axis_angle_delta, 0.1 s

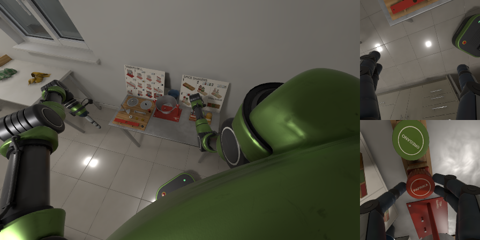R 550 -465 916, -4 4 -100, -63 78 6, 44, tips 0 -31 146, 12 29 147, -12 30 147. L 717 244 1141, 4 1 -100, -94 -34 -4, 126, tips 0 75 145, 12 -74 147, -12 -74 147. Base. Camera 93 -35 1802, 43 -26 -86, -52 -86 0

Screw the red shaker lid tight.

right position: 0.0 -0.1 -0.1; rotation: 0.00 0.00 -1.00 29.0; gripper: 2.7; thumb: 0.0 1.4 -0.4; index: 0.0 -1.0 -0.2; middle: 0.0 -1.0 -0.2
left position: 0.0 0.0 0.0
base: 0.0 0.0 0.0
